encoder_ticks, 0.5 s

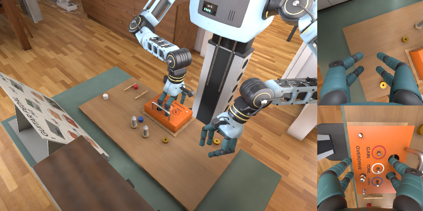R joints 45 13 -74 98 46 -97 75, 376 18 69, 3 0 -100, 100 1 3, 81, tips 19 -49 131, 19 49 131, -19 49 131, -19 -49 131. L joints 25 66 -43 118 53 -64 115, 475 263 118, 40 -14 -91, -34 -94 0, 29, tips 19 22 131, 19 -22 131, -19 -23 131, -19 22 131. Torso joints 706. Base. Camera 875 367 665, -54 -46 -71, -68 73 5
2566,2197,1205,3159,2567,943,2897,81,19,-49,131,19,49,131,-19,49,131,-19,-49,131,2334,2799,1561,3392,2652,1316,3355,29,19,22,131,19,-22,131,-19,-23,131,-19,22,131,706,0,0,2048

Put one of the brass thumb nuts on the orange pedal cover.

2622,2317,1287,3292,2681,864,2744,56,19,-35,131,19,36,131,-19,36,131,-19,-36,131,2418,2520,1458,3278,2473,1207,3428,33,19,25,131,19,-25,131,-19,-25,131,-19,25,131,706,0,0,2048
